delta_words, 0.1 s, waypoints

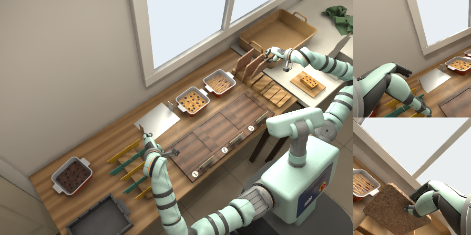R 456 1011 989, -28 92 26, -56 -38 74, 4, tips 12 28 104, 17 44 105, 3 46 104. L -81 984 496, 25 88 41, 63 17 -75, 81, tips 13 10 103, 18 -89 104, 3 -89 105. Base. Camera 1217, 0 85 53, 100 0 0

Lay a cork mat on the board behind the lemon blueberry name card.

R left 6 up 6 near 16 tipnear 10 cw 8 tipleft 1 close 4t503517493i499489495m500496498 L right 0 tipaway 0 B501500500
